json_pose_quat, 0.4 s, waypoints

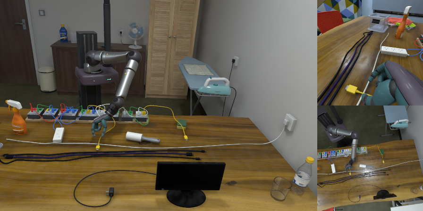R 582 -132 811, 49 -23 -84, -42 -91 0, 19, tips 15 23 124, 15 71 125, 6 43 74, -10 40 66, -22 39 60. Base. Camera 1828 -489 1647, -77 48 -43, 50 87 7
{"arm": {"position": [0.582, -0.132, 0.811], "rotation": [0.061, 0.938, -0.204, 0.274], "gripper": 0.019, "thumb": [0.015, 0.023, 0.124], "index": [0.015, 0.071, 0.125], "middle": [0.006, 0.043, 0.074], "ring": [-0.010, 0.040, 0.066], "little": [-0.022, 0.039, 0.060]}, "base": [0.000, 0.000, 0.000]}

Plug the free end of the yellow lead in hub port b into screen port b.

{"arm": {"position": [0.622, -0.149, 0.785], "gripper": 0.020, "thumb": [0.015, 0.022, 0.125], "index": [0.015, 0.071, 0.126], "middle": [0.006, 0.043, 0.075], "little": [-0.021, 0.039, 0.060]}}
